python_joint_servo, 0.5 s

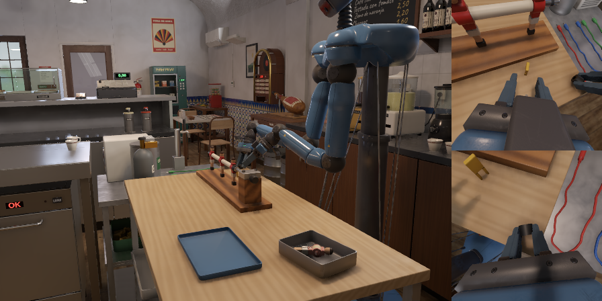R joints 12 4 107 27 -98 119, 505 -203 21, 27 40 -87, 83 -56 0, 25. L joints -45 -3 117 -29 -77 38, 471 -29 78, 72 -5 -69, -8 -100 0, 40. Torso joints 695. Base. Camera 389 1727 483, 10 -98 -19, -99 -10 -2
right.servo_j([0.207, 0.066, 1.864, 0.469, -1.704, 2.080])
right.gripper.move(0.025)
left.servo_j([-0.793, -0.044, 2.036, -0.512, -1.350, 0.658])
left.gripper.move(0.040)
torso.move(0.695)
base.move(0.000, 0.000, 0.000)

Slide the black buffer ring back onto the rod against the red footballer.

right.servo_j([0.183, 0.180, 1.844, 0.500, -1.808, 1.998])
right.gripper.move(0.000)
